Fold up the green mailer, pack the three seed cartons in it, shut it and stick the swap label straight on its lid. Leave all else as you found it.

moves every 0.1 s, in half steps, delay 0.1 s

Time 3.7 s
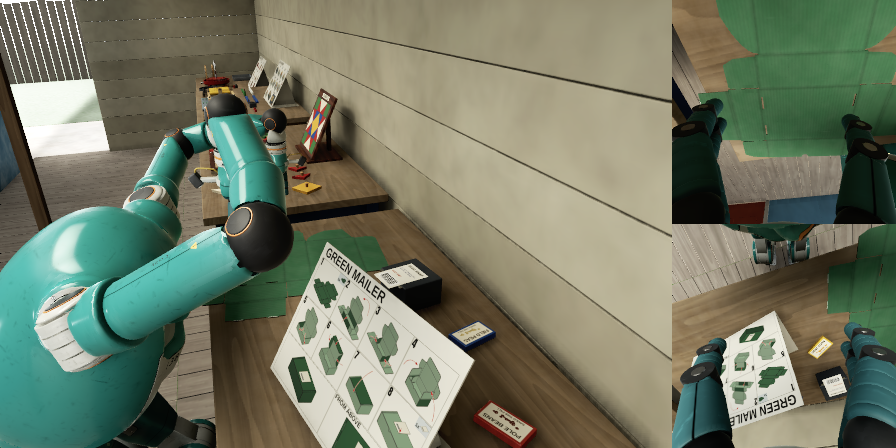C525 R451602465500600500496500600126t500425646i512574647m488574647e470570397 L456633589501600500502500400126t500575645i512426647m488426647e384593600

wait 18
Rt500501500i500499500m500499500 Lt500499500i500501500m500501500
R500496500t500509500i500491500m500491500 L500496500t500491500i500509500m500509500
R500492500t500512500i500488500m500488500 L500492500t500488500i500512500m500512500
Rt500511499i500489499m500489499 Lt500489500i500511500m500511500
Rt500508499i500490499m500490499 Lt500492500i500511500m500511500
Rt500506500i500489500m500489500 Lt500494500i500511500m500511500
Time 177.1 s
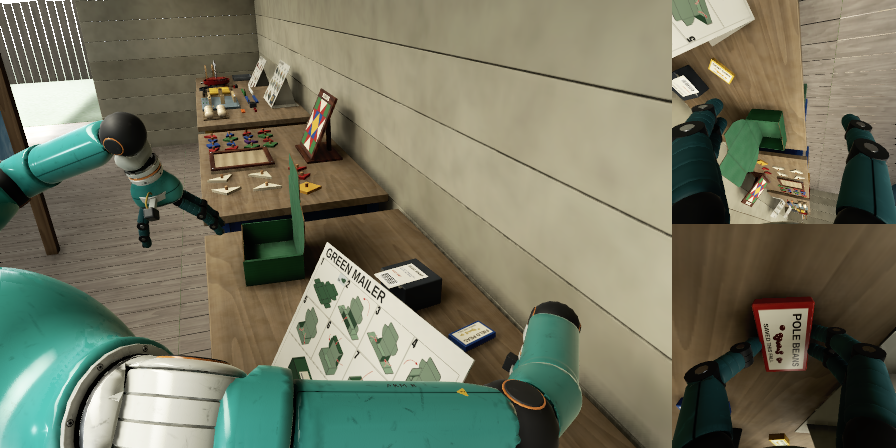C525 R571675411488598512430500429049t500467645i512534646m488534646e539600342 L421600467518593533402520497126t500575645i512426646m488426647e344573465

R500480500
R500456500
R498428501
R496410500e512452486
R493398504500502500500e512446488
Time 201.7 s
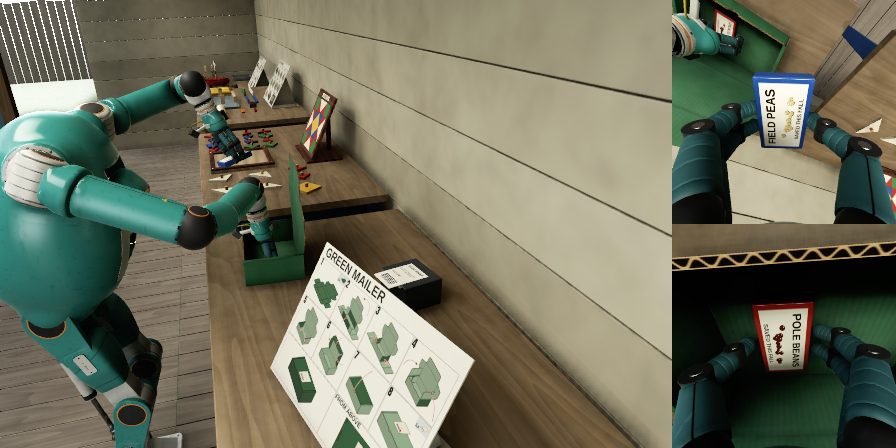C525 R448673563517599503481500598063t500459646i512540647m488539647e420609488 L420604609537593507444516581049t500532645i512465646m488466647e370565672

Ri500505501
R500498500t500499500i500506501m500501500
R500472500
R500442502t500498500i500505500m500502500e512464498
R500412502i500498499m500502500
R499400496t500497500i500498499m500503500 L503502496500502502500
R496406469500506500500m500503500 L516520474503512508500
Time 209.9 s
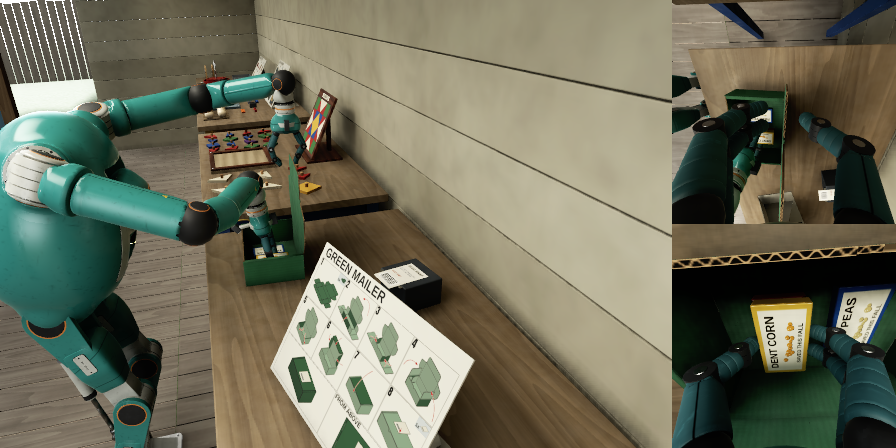C525 R448669564517599503481500598053t500464645i512534647m488534647e421606488 L460612617498600500598502517034t500526645i512475647m488475647e394568645

Rt500495500i500505500m500505500
Rt500496500
Ri500502500
hold
hold
R500470502t500499500i500501500m500501500
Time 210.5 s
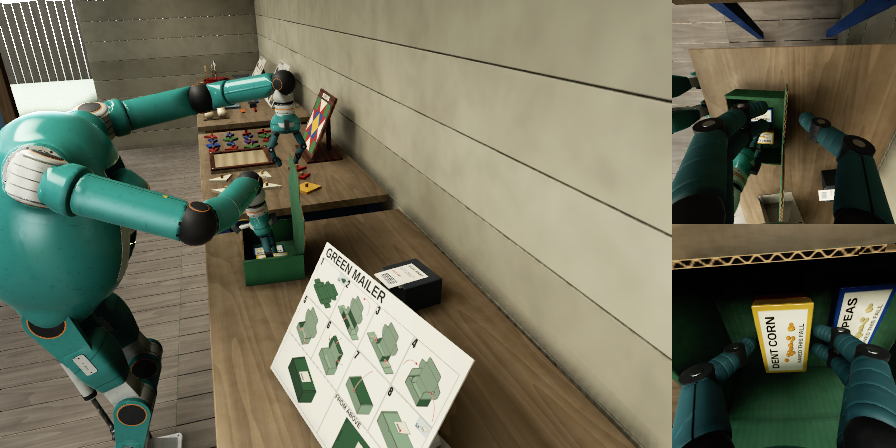C525 R448669564517599503481500598062t500460645i512539647m488539647e421606488 L460612617498600500598502517034t500526645i512475647m488475647e394568645

R498438502t500498500i500502500m500502500
R500412500
R501400494498496500500t500501500i500499500m500499500
R501396480498478502500t500506500i500495500m500495500
R501402464495458503500t500503500i500497500m500497500
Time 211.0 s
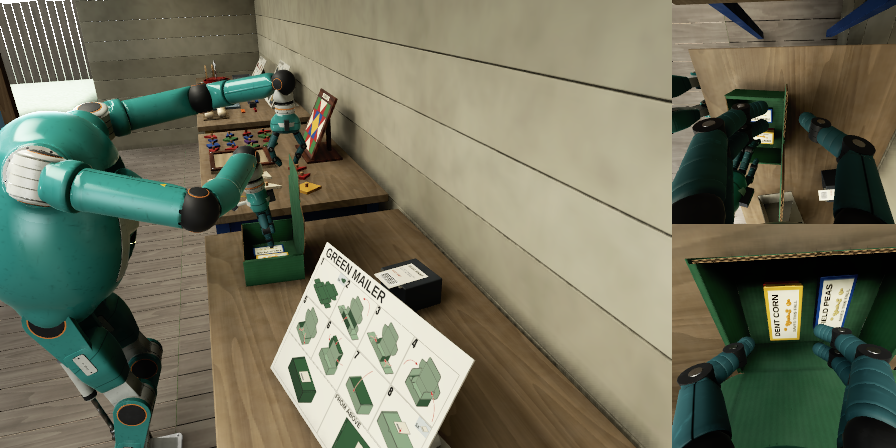C525 R448649563517598504478500598064t500459645i512540647m488540647e424598488 L460612617498600500598502517034t500526645i512475647m488475647e394568645

R503416452495444505500t500505500i500496500m500496500
R504428448493436505500t500513498i500490499m500490499
R506440448493434505500t500502500i500499500m500499500
R507446451493434505500t500509499i500492499m500492499
R509450453493434507500t500499501i500498500m500498500
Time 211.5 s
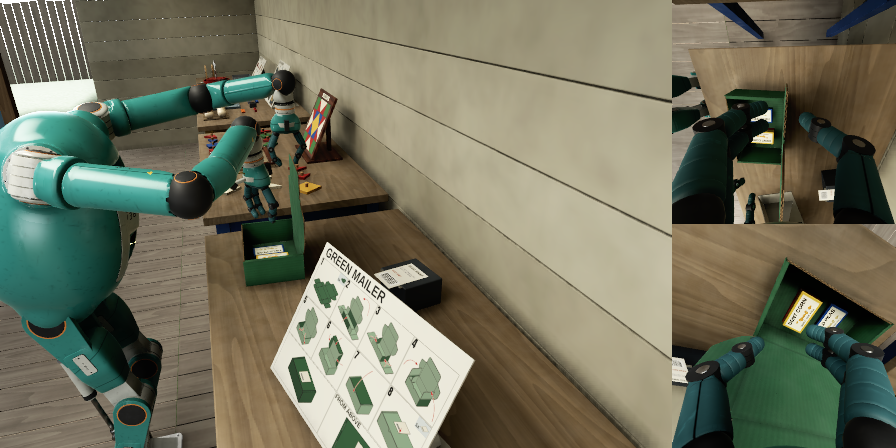C525 R449629550510599506430503571047t500468645i512533646m488533646e425585476 L460612617498600499598502517034t500526645i512475647m488475647e394568645

R516452460493432505500t500506499i500495499m500495499
R538456465493432505500t500500501i500498501m500498501e499464496
R563458471493434505500t500505500i500496500m500496500
R582466478493436505500t500500501i500498501m500498501
R591476483493438503500t500505499i500496499m500496499
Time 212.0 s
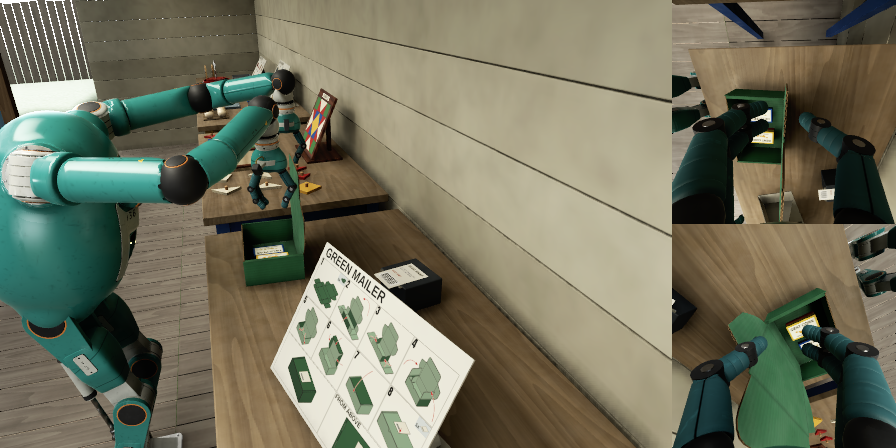C525 R459616540501600503401501517036t500474645i512527646m488527646e424576472 L460612617498600500598502517034t500526645i512475647m488475647e394568645

R583482488496450501500t500511497i500491498m500491498
R564488493496464499500t500502500i500498500m500498500
R535496495498478500500t500496501i500502501m500501501
R512500498498492498500
hold
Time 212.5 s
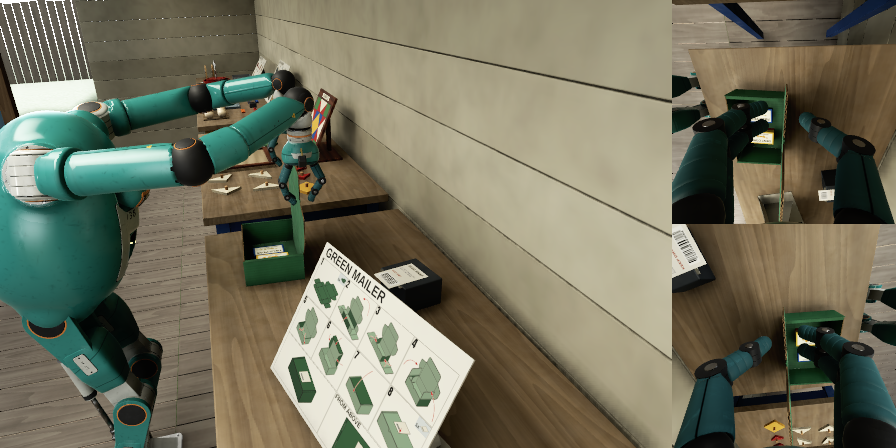C525 R475613537497600500402497482030t500476645i512524646m488524646e426571485 L460612617498600500598502517034t500526645i512475647m488475647e394568645

Rm500501500
E500498
E500482
E500455
E500428
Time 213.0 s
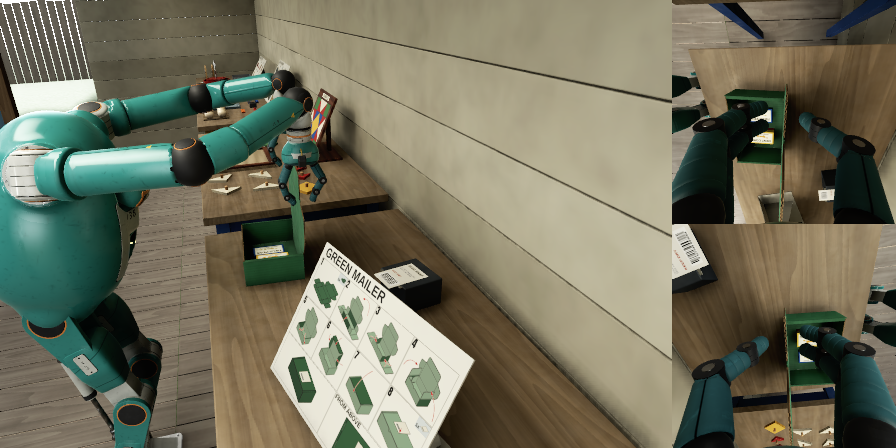C525 R476613537499600500402499482033t500474645i512525646m488525646e426571484 L460612617498600500598502517034t500526645i512475647m488475647e394568645

E500418
E500430
hold
hold
hold
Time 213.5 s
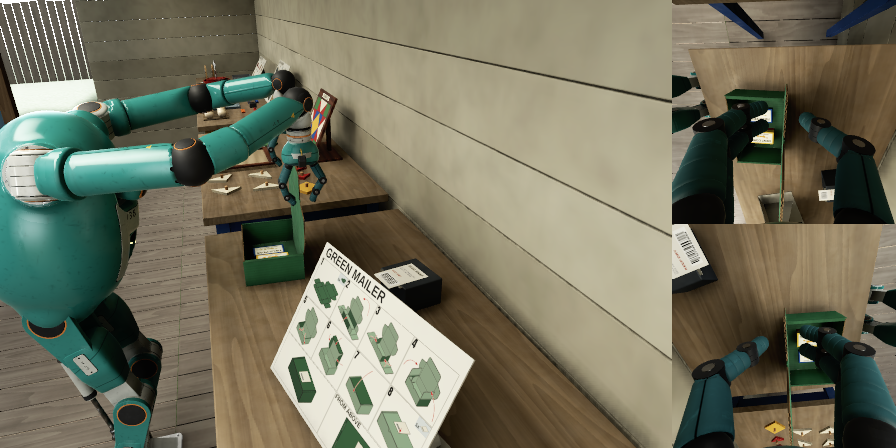C525 R475613537499600500402499482033t500474645i512525646m488525646e426571484 L460612617498600500598502517034t500526645i512475647m488475647e394568645

hold
hold
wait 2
R500530500500494498500 L500530498500500498500i500501500m500501500
R502560498500488498500t500506499i500495499m500495499 L499560496501502496500t500494499i500505499m500505499
R502568498500490498500t500502500i500497500m500497500 L498568498t500497500i500504500m500503500e496530516
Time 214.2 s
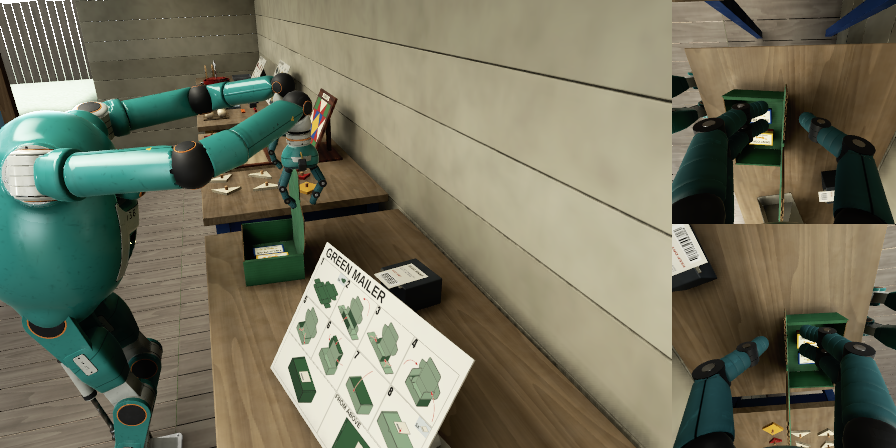C525 R475618537499600500402499479033t500474645i512525646m488525646e426572484 L460616617499600500599501517033t500526645i512475647m488476647e393569645

R502550500t500504500i500496500m500496500 L500552500t500496500i500505500m500505500
R500536498t500503501i500496501m500496501 L498536502t500497500i500504500m500504500
R500522500i500496500m500496500 L498522500t500496500i500505500m500504500
Rt500504500i500495500m500496500 L500510500t500496500m500504500
R500504500t500505499i500496499m500496499 Lt500494498i500505498m500505498
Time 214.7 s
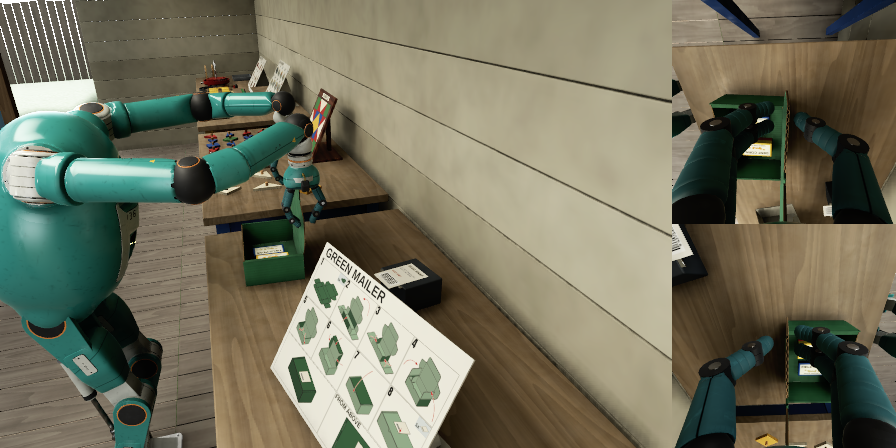C525 R476628537500600500403500476021t500480645i512519647m488519647e426579482 L460627617500600500599500517020t500519645i512482647m488482646e393575648

Rt500512496i500491497m500491497 Lt500499500i500501500m500502500
Rt500502499i500498499m500498499 Lt500496499i500504499m500503499
Rt500508497i500493498m500493498 Lt500500501i500501501m500500501
Rt500500503i500499502m500499502 Lt500498501i500503501m500503501
Ri500499502 Lt500498501i500503501
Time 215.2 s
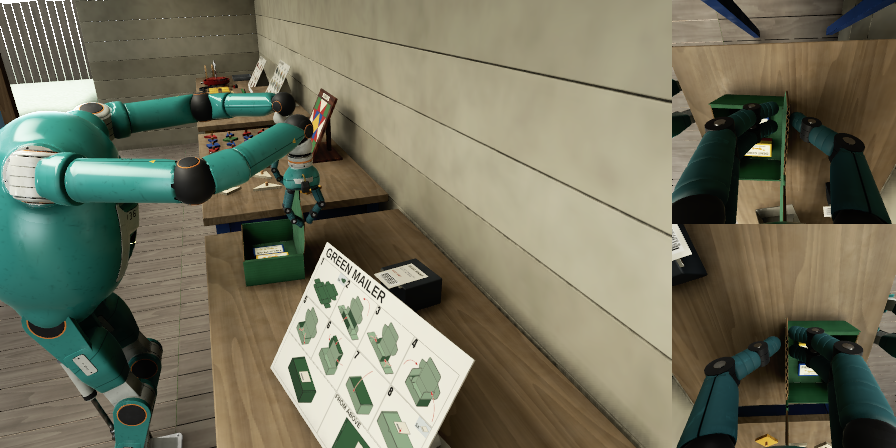C525 R476629537500600500403500476005t500489643i512512645m488511645e426580482 L460627617500600500599500517012t500515644i512486646m488485646e393576648

Rt500500503i500498502m500499502 Lt500497500i500505500m500504500
Rt500504500i500496500m500496500 Lt500496500i500505500m500505500
Rt500506500i500494500m500495500 Lt500496500i500505500m500505500
Ri500494500m500495500 Lt500496500i500505500m500505500
Rt500505497i500495498m500496498 Lt500502500i500505500m500505500
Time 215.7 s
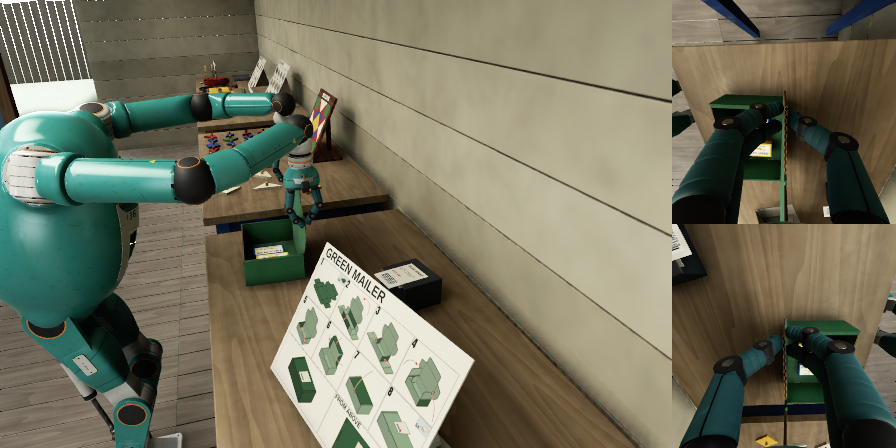C525 R476629537500600500403500476000t500492646i512509647m488509647e426580482 L460627617500600500599500517002t500511645i512492647m488491647e393576648

Rt500516491i500488493m500488494 Lt500491496i500507496m500506497
Rt500525484i500481489m500481489 Lt500480490i500514492m500513493
Rt500526483i500479489m500480489 Lt500472484i500519489m500518490
Rm500480489 Lt500475484
Lt500475485i500520489m500519490
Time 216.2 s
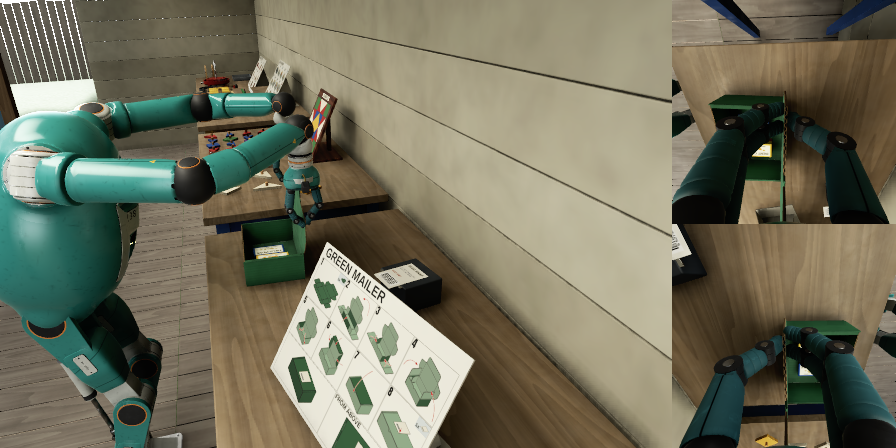C525 R476629537500600500403500476000t500493645i512507646m488507646e426580482 L460627617500600500599500517000t500508645i512494646m488495646e393576648

hold
hold
R488500500500520498500e498496486 L488502498501480496500
R476500500501542496500 L477502495501460494500
R470500500503550494500 L471500492501452492500
R472502500503550494500 L473502488501452494500
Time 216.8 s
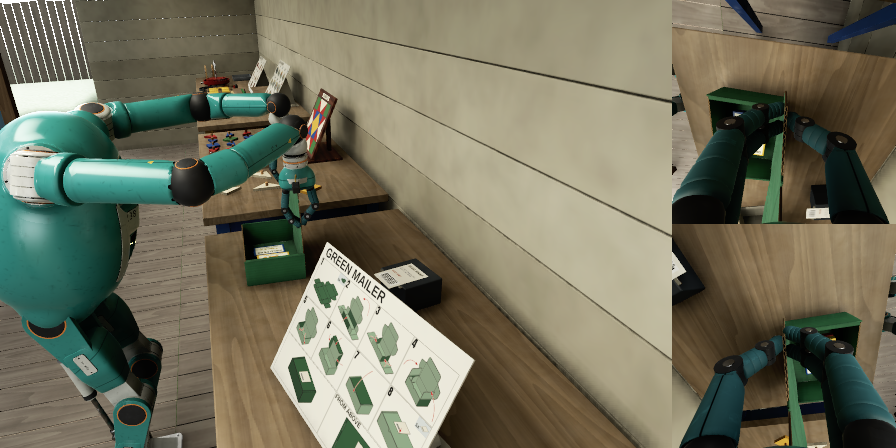C525 R473629537502600500400502496000t500493645i512507646m488508646e425579479 L457628616503600501594497535000t500508644i512494646m488494646e391576651

R473502502503550496500 L476504486499452494500
R473502504505548497500 L478502487497450493500
R473502504507548495500 L478502485497450493500
R473502506507550495500 L478504483497452493500e490498513
R475504508505550497500 L481504481497452493500
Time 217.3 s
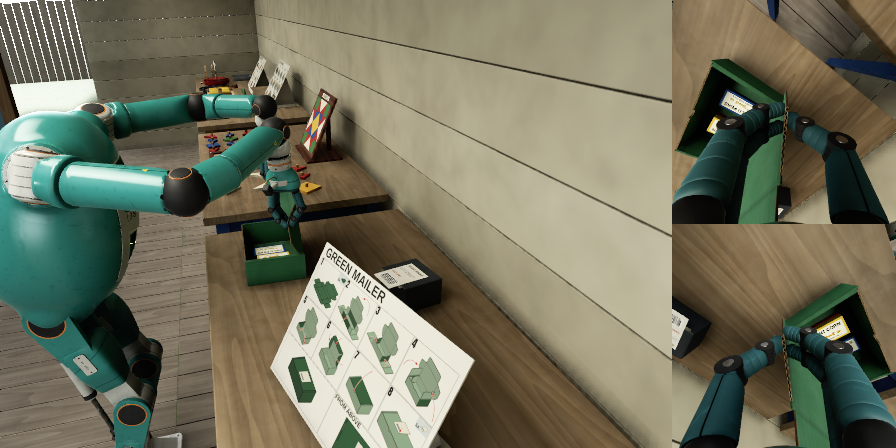C525 R466629537508600502407507536000t500493645i512506646m488508646e424582472 L452628613508600501571494570000t500508644i512495646m488494646e387577656

R476504511505550497500 L481504481497452493500
R478504513507550497500 L483506479497452493500
R480504515507550495500 L487506478497452493500
R482504515507550497500 L491506478495452493500
R485504516507550497500 L493506479495452493500
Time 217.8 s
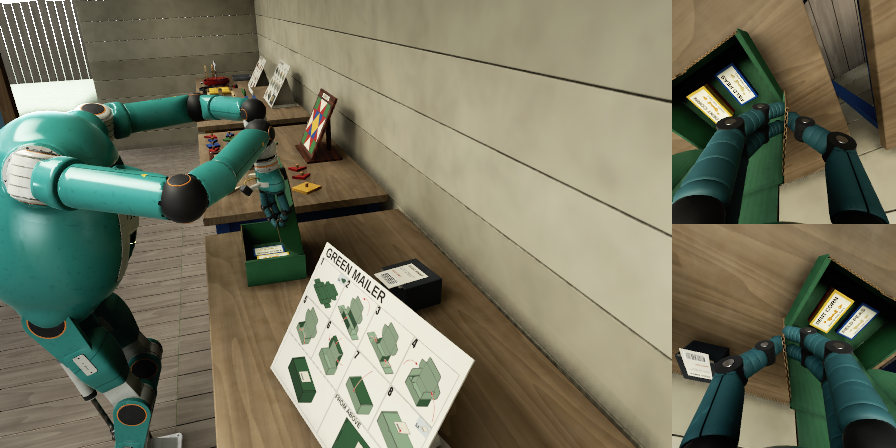C525 R459630540514599502437507578000t500493645i512506646m488508646e423584470 L447629608513599503529493596000t500508644i512495646m488494646e386578658

R489504519507550497500 L497504479495452495500
R493502521508550499500e504502515 L499504480495452495500
R493504521508548499500t500525485i500481490m500478489 L497506479493452493500
R489506519509546495500 L495508479493454491500
R480512513512542486500 L485514478494460483500
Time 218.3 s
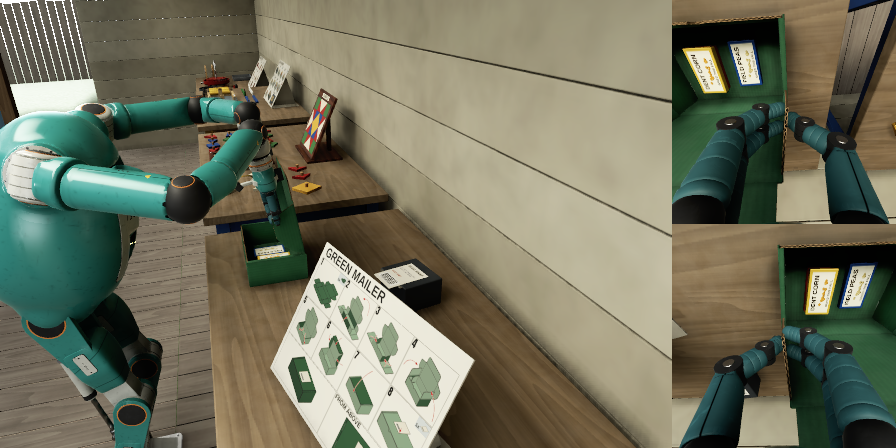C525 R457631545516599503474502597000t500493645i512506646m488508646e424586473 L446629603517598503488499599000t500508644i512495646m488494646e387580657

R471520506514534476500 L475522480498470471500e485510518
R462530496511518465500 L464534487504486462500
R459540490506502456500 L459542492508500457500
R461544488503494452500 L460548496513508455500
R468544487503492454500 L466548499513510455500
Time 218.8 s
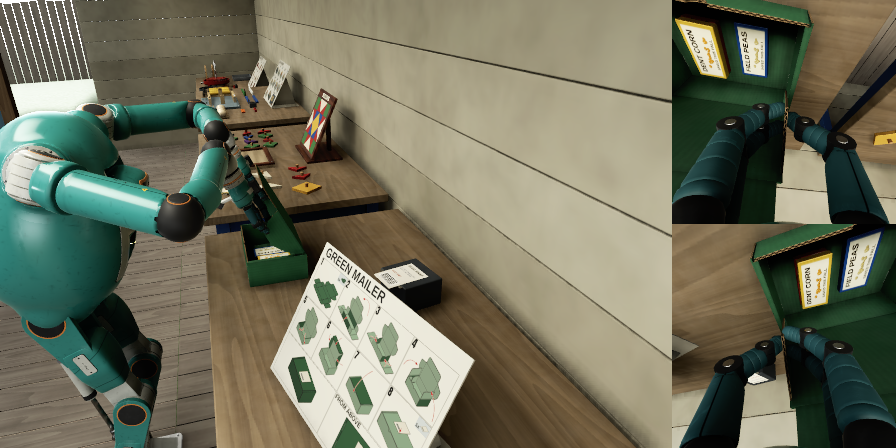C525 R448638546547588508495494600000t500493645i512506646m488508646e421593467 L438636599546588509469506595000t500508644i512495646m488494646e382584661

R475540490502492462500 L474544500512510461500
R483530493500492470500 L482536501512508471500
R490516497498496484500 L490522502508504485500
hold
L500504502
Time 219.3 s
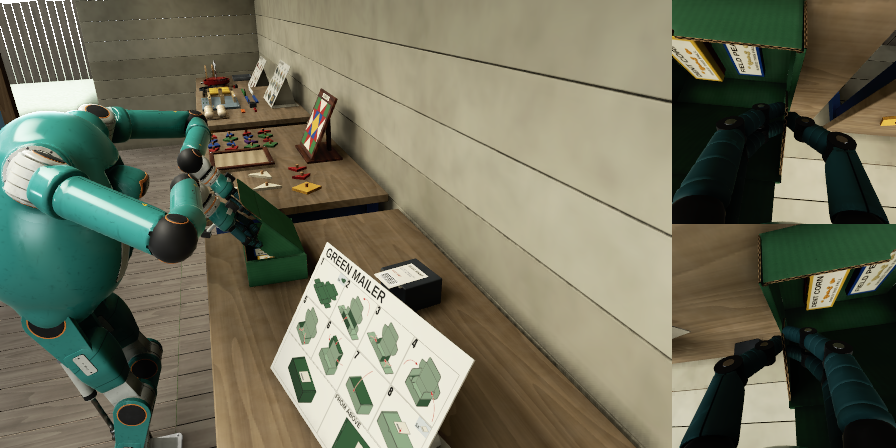C525 R443646544568572513487495599000t500493645i512506646m488508646e417602462 L433644598568572513476505597000t500508644i512495646m488494646e379593664

R502500500500500500500
hold
R500500500
Lt500481490i500514493m500516492
Lt500493497i500505498m500506498
Lt500501500i500499500m500499500
Lt500502500i500498500m500498500
Lt500503500i500497500m500497500
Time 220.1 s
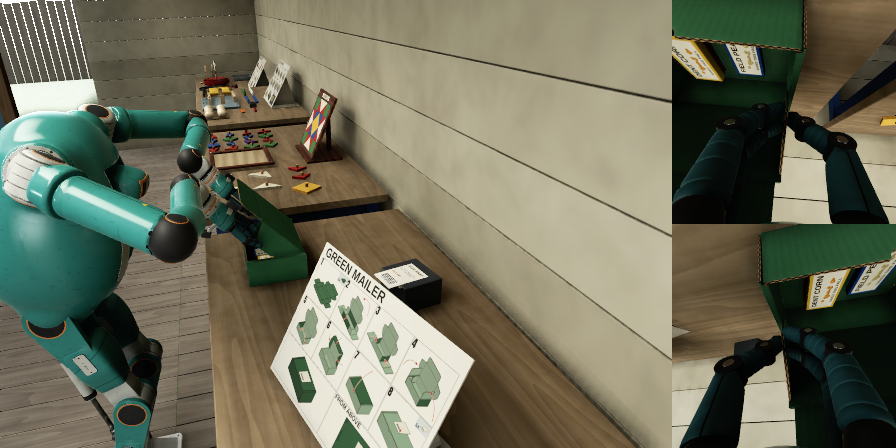C525 R443646544568572513487495599000t500493645i512506646m488508646e417602462 L433644598568572513476505597000t500510645i512494646m488493646e378593664

Lt500503500i500496500m500496500
Lt500509500i500490500m500491500
hold
Lt500504500m500494500
hold
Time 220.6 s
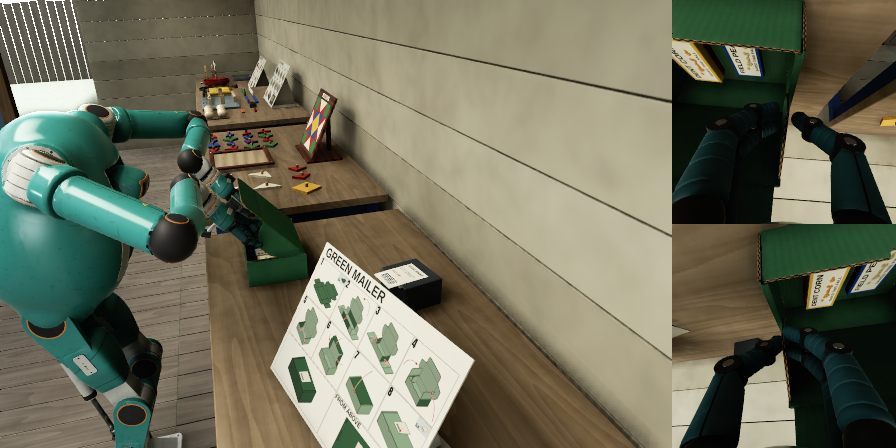C525 R443645544568572513487495599000t500493645i512506646m488508646e417602462 L433644599568572513476505597016t500518645i512486646m488485646e378594664

Li500498500
hold
hold
L484484496503502507500t500501500i500498500m500498500
L467466493506504511500t500502500
Rm500478488 L461456492501506508500m500498500
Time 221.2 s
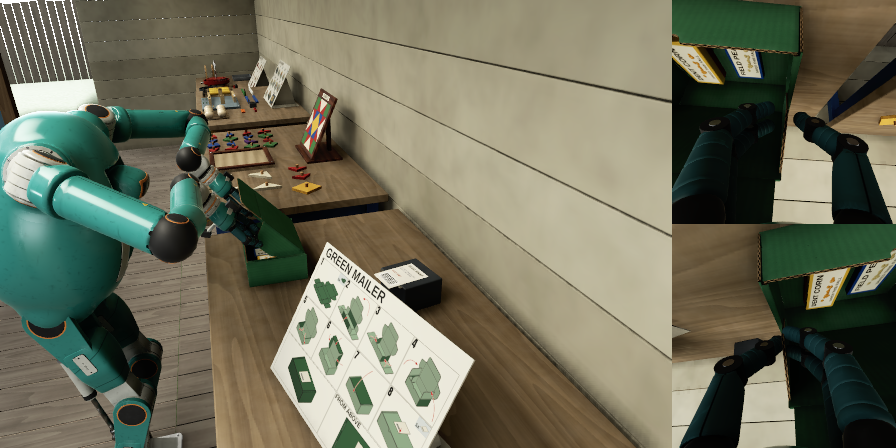C525 R443646544568572513487495599000t500493645i512506646m488508646e417602462 L430642598566574514477502597021t500520645i512481646m488482646e379593663

L464460499492510501500i500499500
L474476523486512498500m500499500
L486494551484514502500t500505500i500495500m500495500
L491504575483514518500
L493504586479512533500i500495500m500496500
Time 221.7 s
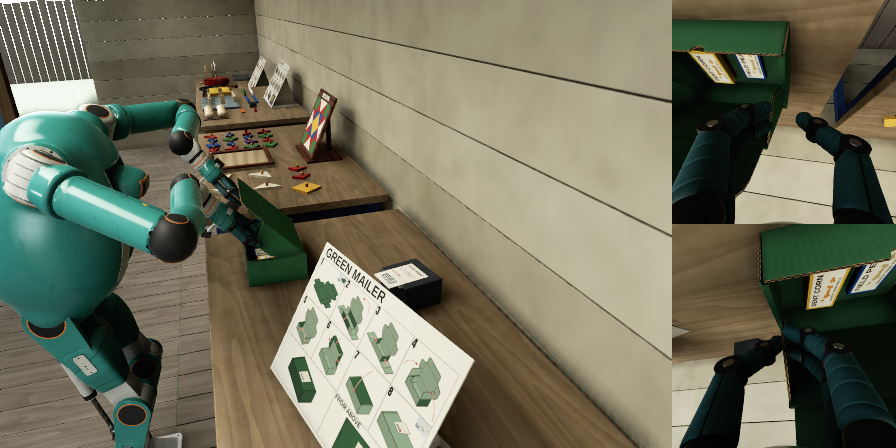C525 R443646544568572513487495599000t500493645i512506646m488508646e417602462 L423636604564577500488511599028t500523645i512478646m488478646e368585674

L501500573470496538500t500510500i500490500m500490500
L509498552462476535500t500505500i500495500m500495500
L513498534463460531500t500511500i500489500m500489500
L515500524466452527500t500504500i500496500m500496500e494490501
L513500518468450526500t500511500i500489500m500489500
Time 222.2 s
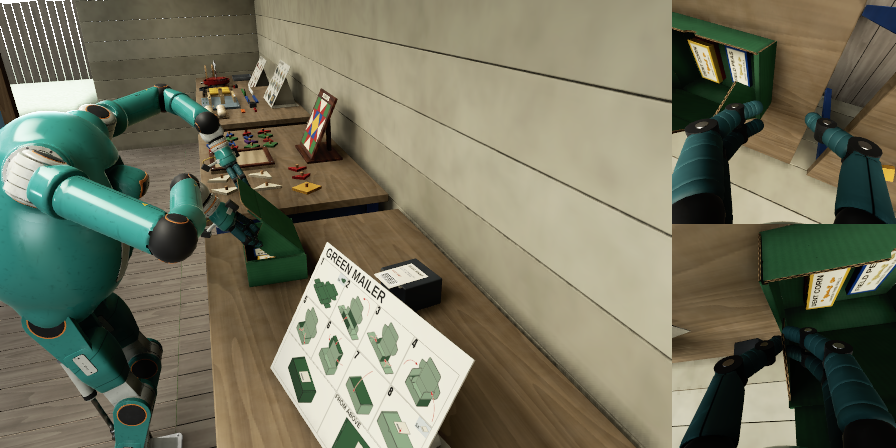C525 R443646544568572513487495599000t500493645i512506646m488508646e417602462 L424636619541590482465533587050t500534645i512467646m488467647e349573683

L514498516470448524500t500504500i500496500m500496500
L514502514470446524500t500510500i500489500m500489500
L516500515472446522500t500503500i500496500m500496500
L516502513472448522500t500510500i500489500m500489500
L519502509472448522500t500504500i500496500m500496500
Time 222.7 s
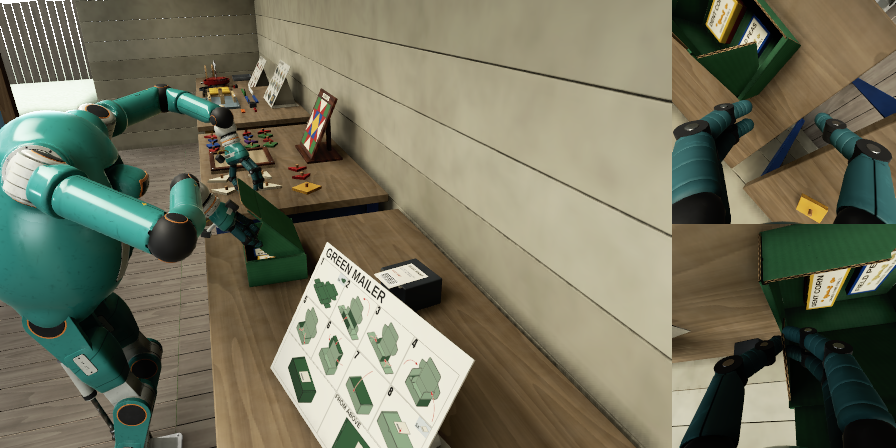C525 R443646544568572513487495599000t500493645i512506646m488508646e417601462 L428636624531591473422541547069t500544645i512457646m488457647e350574683

L521500509472448524500t500511500i500490500m500489500
L523500509472450528500t500504500i500497500m500496500
L525502508467456532500t500510500i500490500m500490500
L530504504462462535500t500513500i500487500m500487500e530518488
L532508503460466537500t500512500
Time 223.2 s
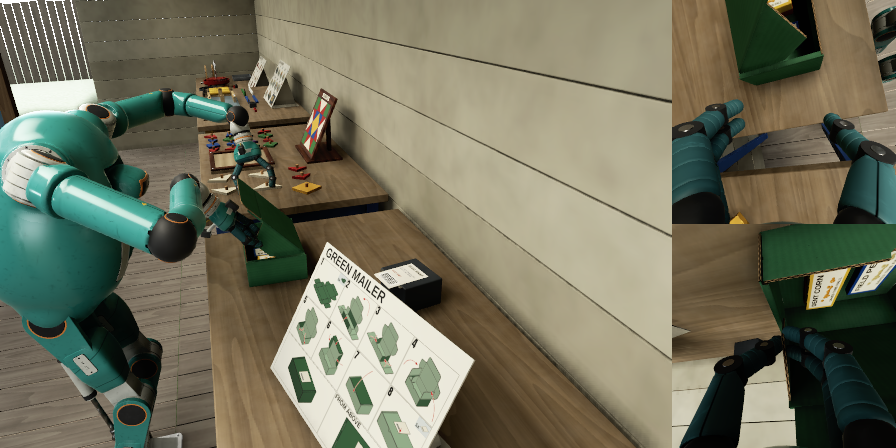C525 R443646544568572513487495599000t500493645i512506646m488508646e417601462 L434636626522588459403523497094t500556646i512445647m488445647e353577682

L530514500458468536500
L528518500458470536500
L528522500458470536500t500500499
L529524498458468536500t500499500
L529526496458468536500
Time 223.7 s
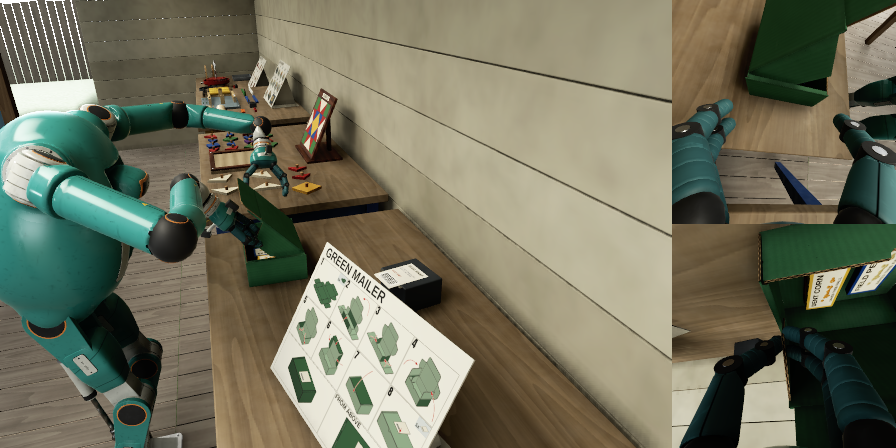C525 R443646544568572513487495599000t500493645i512506646m488508646e417601462 L441639625510573433406485469112t500565645i512437647m488436647e362587677

L529526494459468534500
L529526492459468534500
L532528491459468534500t500501500e518570462
L535528483459468534500t500499500i500501500e517582454
L539530467463472531500t500499500i500501500m500501500e520574446
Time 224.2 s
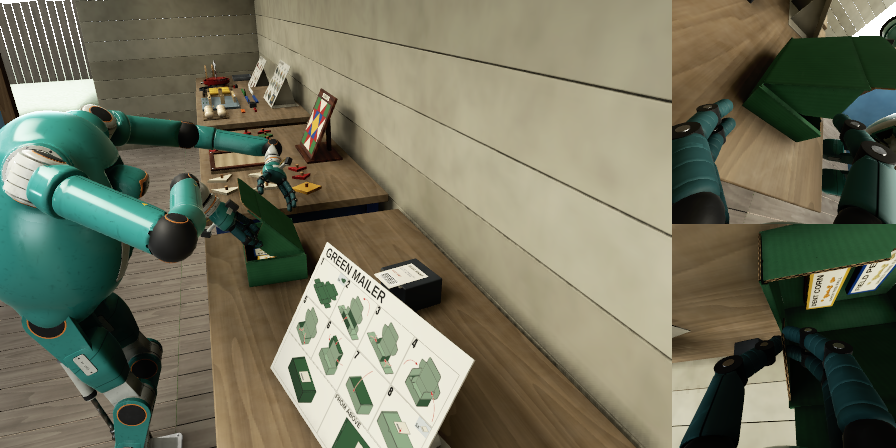C525 R443645544568572513487495599000t500493645i512506646m488508646e417601462 L450646623514542410433437460112t500565646i512437647m488436647e369603669

L544526448470478524500t500498500m500502500e526556447
L540516423484486512500t500496501i500503501e520534460
L528506407t500498500i500502500m500502500
L517498414500500498500t500497500i500503500m500502500
L511502425t500492501i500507501m500507501
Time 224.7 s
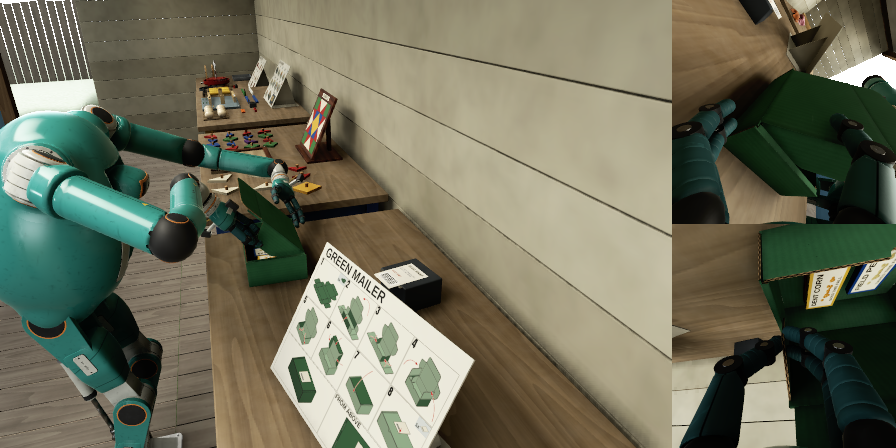C525 R443645544568572513487495599000t500493645i512506646m488508646e417601462 L460650605522527406448422465105t500561646i512439647m488438647e374616657

L508502443500500498500t500499500i500501500m500501500
L504502460501500496500t500493501i500506501m500506501
L495506477503502492500t500502500i500500499m500499500
L489506490504504488500t500496500i500505500m500504500
L490504497501502490500t500499500i500501500m500502500
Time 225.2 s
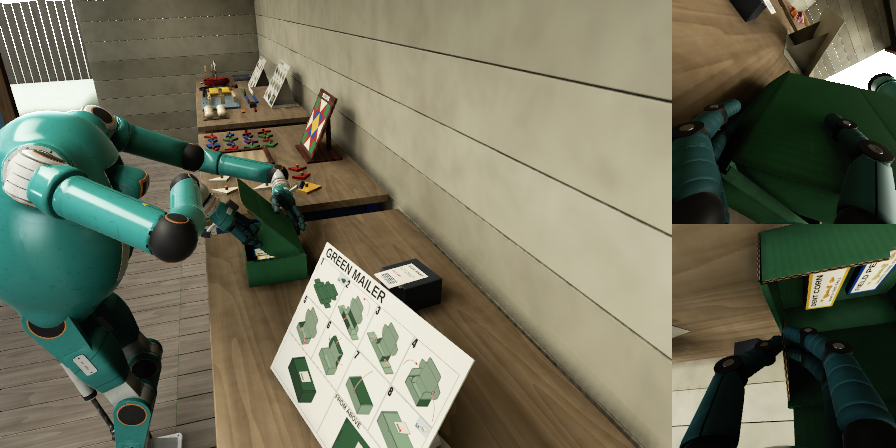C525 R443646544568572513487495599000t500493645i512506646m488508646e417601462 L461651593522528407445425464096t500556647i512445647m488442647e375619653

L492504497t500497500i500503500m500505500
Lt500497500i500503500m500504500
Lt500496500m500504500
Rt500519489i500486493m500483491 Lt500498500m500502500
Rt500507497i500495498m500494498
Rt500499500i500501500m500501500 Lt500499500i500499500
Rt500498500i500502500m500502500 Lm500499500
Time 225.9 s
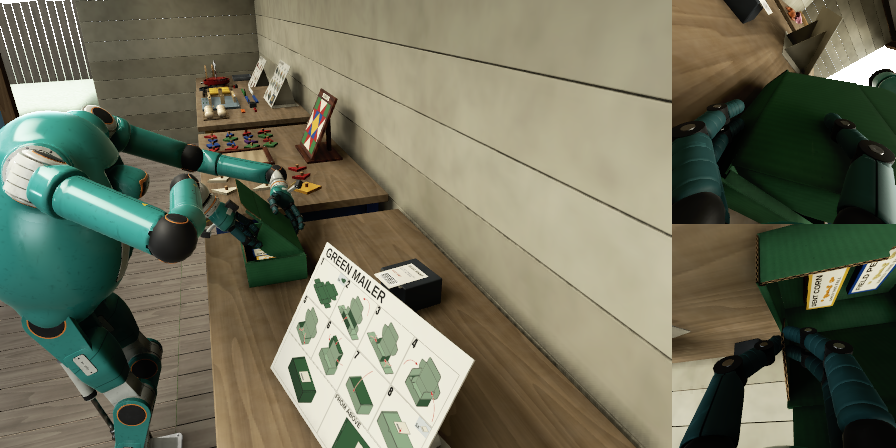C525 R443646544568572513487495599000t500492645i512507646m488508646e417602462 L460651593523527406442426465090t500555646i512449647m488447647e374620654

Rt500498500i500503500m500503500 Lt500500499
Rt500497500i500504500m500504500
Rt500491499i500509500m500508500
Rt500490499
Rt500492499 Lm500501499
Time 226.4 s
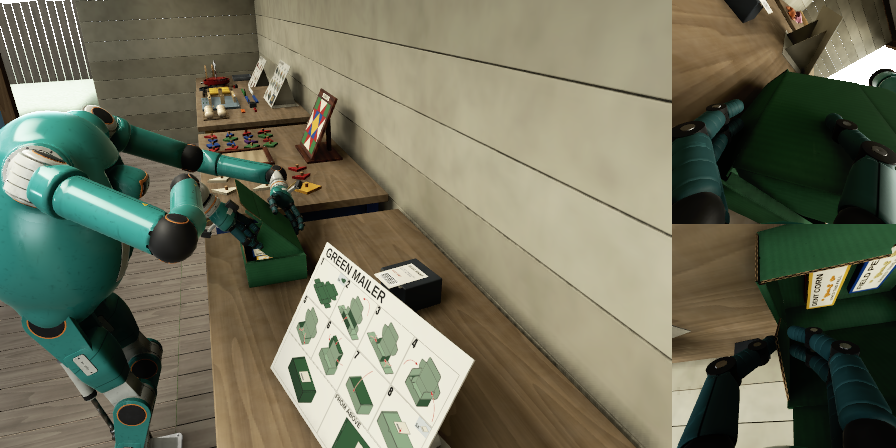C525 R443646544568572513487495599013t500484645i512514646m488515646e417602462 L460651593522527406442426465092t500556645i512448647m488446647e374620654

Rt500498500 Lm500501500
Rt500501501
Lt500498500
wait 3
R495484491493488505500t500499500i500502501m500502501
R488466482489476508500t500498500i500503501
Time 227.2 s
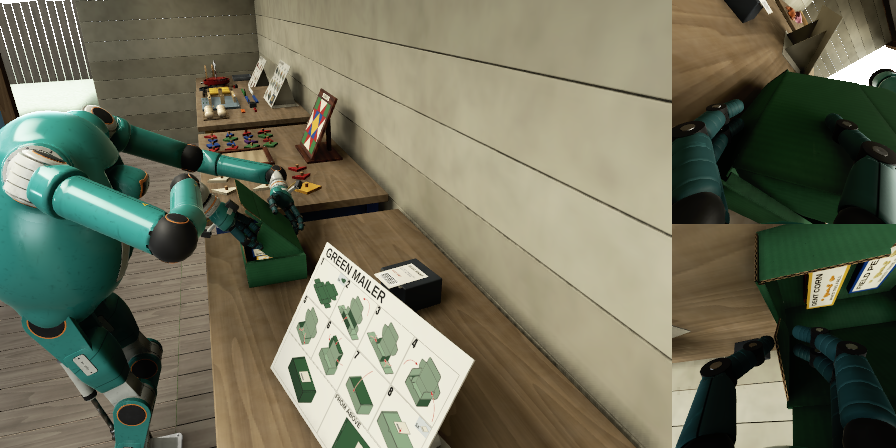C525 R443646544568572513487495599020t500481646i512517646m488518646e417602463 L460651593522527406442426465091t500556645i512448647m488446647e374620654

R478456483497476506500m500502500
R472460484507482505500t500499500i500501500
R486476470513486506500
R509492451513486508500t500497500i500503500m500503500
R524502431507484519500m500503500
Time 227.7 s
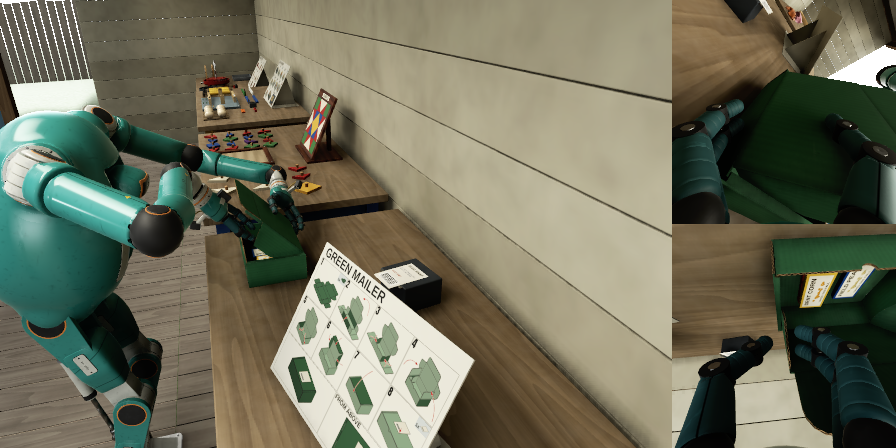C525 R438637539561575525469493595024t500479646i512520647m488520646e414592449 L460651593522527406442426465091t500556645i512448647m488446647e374620654

R531500426503486533500
R526486445510498544500
R519474470516512553500
R512468486520522556500e496466497
R509466491520526556500
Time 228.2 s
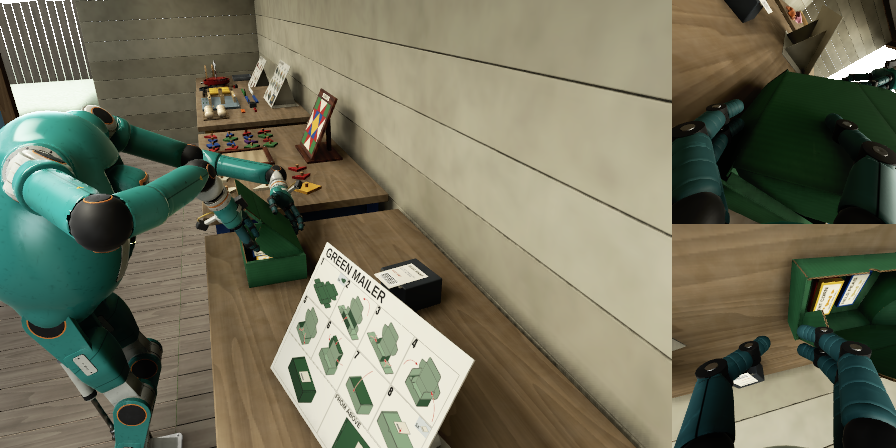C525 R444635524533588535470474592029t500476646i512523647m488523646e401578432 L460651593522527406442426465091t500556645i512448647m488446647e374620654

R507466493520522554500
R505470497522518556500
R504476501526512556500
R503480505530506555500
R501484510533504553500
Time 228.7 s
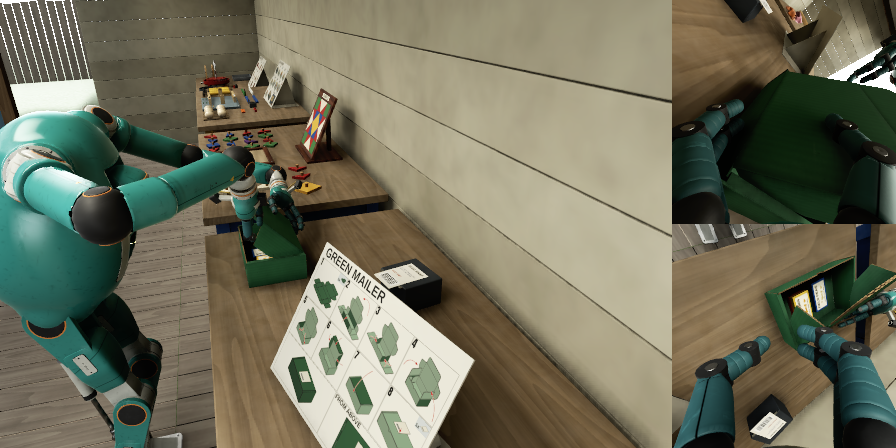C525 R445627522494586550508450586029t500476646i512523647m488523646e403577434 L460651593522527406443426465091t500556645i512448647m488446647e374620654

R496488516535502552500
R493492521537502550500
R490496525537500550500
R490498529539498548500
R489500531540498542500e507576533
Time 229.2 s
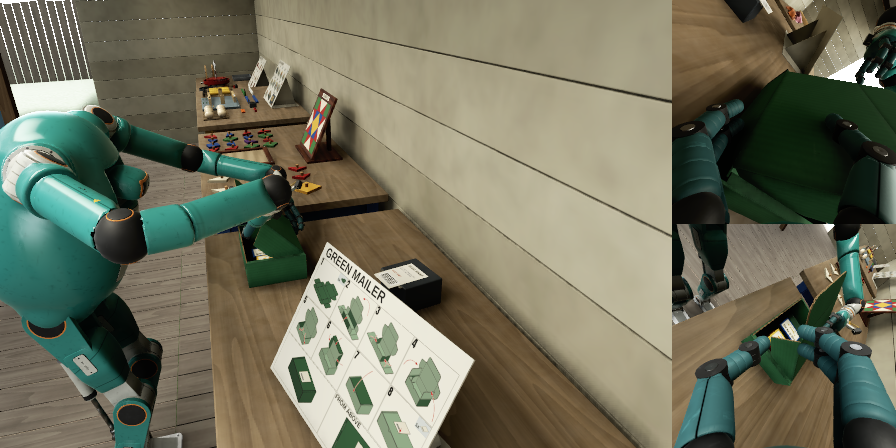C525 R443623527460554574538436567029t500476646i512523647m488523646e407590439 L460651593522527406443426465091t500556645i512448647m488446647e374620654

R493500519526498526500e501556522
Lt500502501i500495500m500497500
Lt500499501i500500499m500501500
Lt500502501i500496500m500497500
Lt500502500i500497500
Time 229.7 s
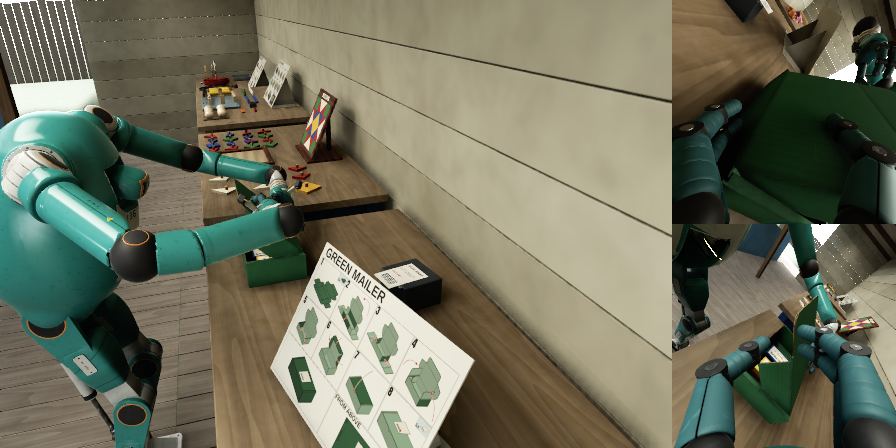C525 R441622532450529581551434555029t500476646i512523647m488523646e407601444 L460652593522527406442426465094t500557646i512446647m488446647e374620654

R498500516497500504500t500503499i500497499m500499500e504510511
R494496540496498512500t500507498i500494498m500495499e512522528
R492496553498498512500t500501500i500498500m500499500 Lt500501499
R490498555499500506500t500508497i500493498m500493498
R490498543t500501501i500498501m500498501
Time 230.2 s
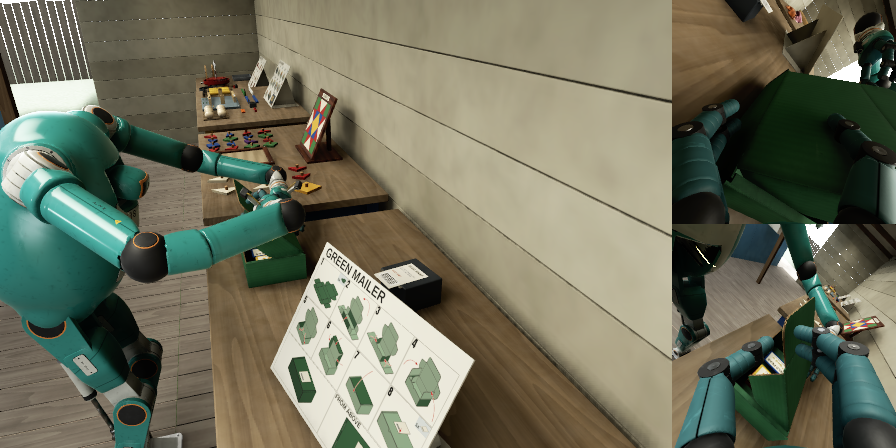C525 R440621540447527581554438556022t500480645i512519646m488520646e410604448 L460652593522527406442426465099t500559645i512443647m488443647e374620654

R492500525t500502501i500497501m500497501
R496500512t500500501i500499500m500499500 L500500500
Rt500512495i500490496m500490496
Rt500501500i500499500m500498500
Rt500503499i500497499m500497499
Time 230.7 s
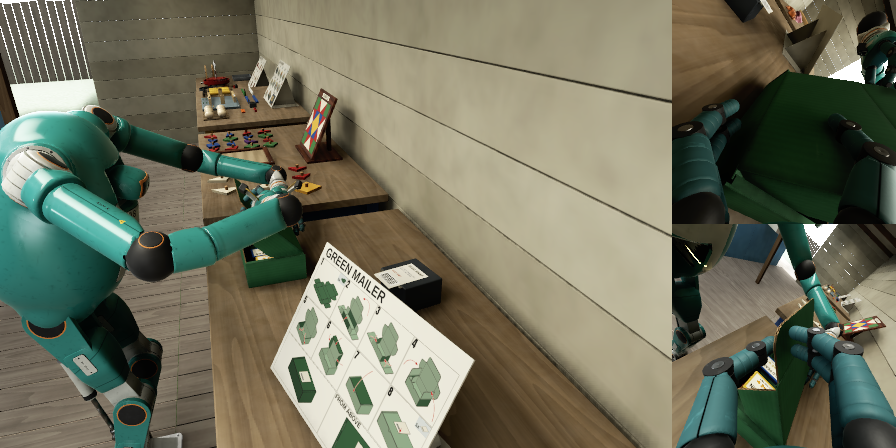C525 R438621545448528581554438557007t500488643i512511645m488513645e411605451 L460652593522527407442426465099t500559645i512443647m488443647e374620654

Rt500509497i500493498m500493498 Lt500500501
Rt500520490i500484493m500484493
Rt500521489i500483493m500483493
Rt500520489i500483492
Lt500499500
Rm500486494
hold
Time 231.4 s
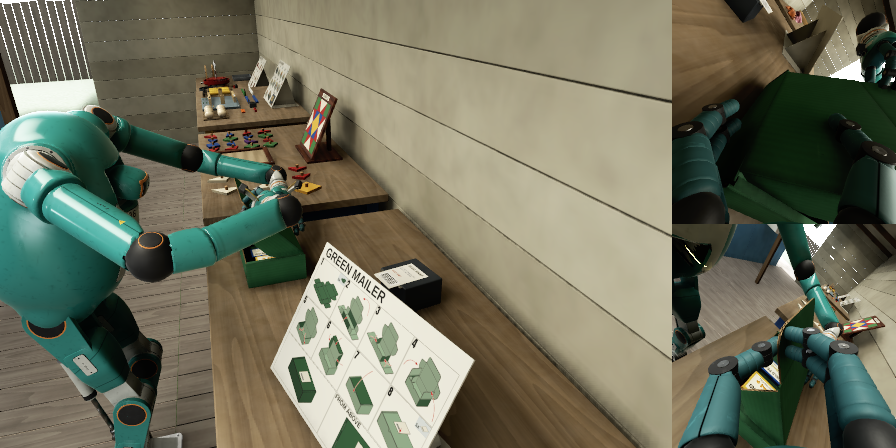C525 R438621545448527581555438556000t500492643i512508644m488508644e411605451 L460652593522527406442426465099t500559646i512443647m488443647e374620654

Lt500499500
R498502500501498496500 Lt500498500
R490510499506498473500 L498502500
R481520495512500447500 L496502499500500498500
R477526495516500436500 L494502501501498496500
R479526495516498434500e462510456 L494500501
R482528497516498434500e461510460 L494500501500498498500
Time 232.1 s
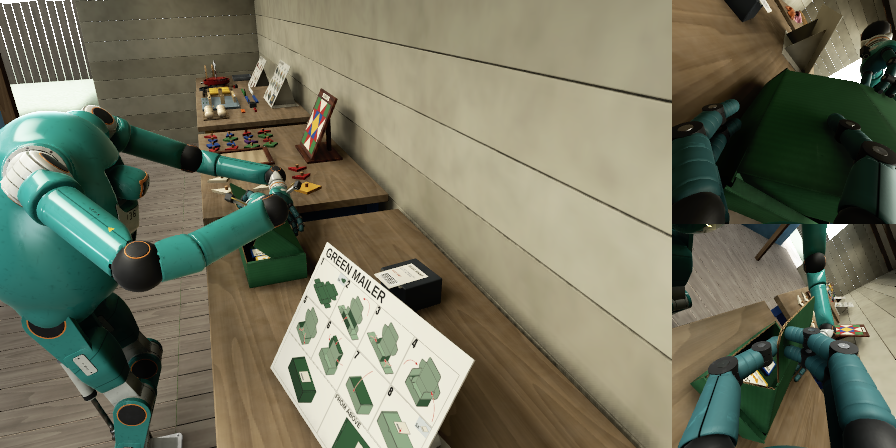C525 R435625544458535584532419550000t500491643i512509644m488506644e405607444 L459652593523527407442427464098t500558645i512443647m488443647e373620655

R486530498516500432500t500522487i500482492m500490495e457516461 L496500501500498498500
R490532499516500432500 Lt500501500
R494530499516500432500 L498500498
R498530500516500432500
R502530502514500433500m500493496
